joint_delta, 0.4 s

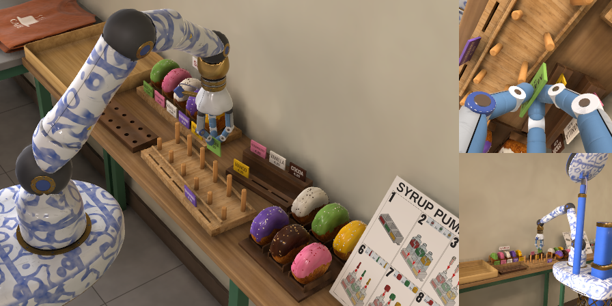R joints 27 29 41 104 -26 57 22, 508 27 144, 1 -4 -100, 100 5 0, 2, tips 0 -11 147, 7 5 146, -6 5 147. Torso joints 509. Base. Camera -320 -1092 1170, 49 62 -61, 80 -60 3

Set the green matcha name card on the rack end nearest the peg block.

R384465501582504464679498t500507497i494495496m508495495 B500500500
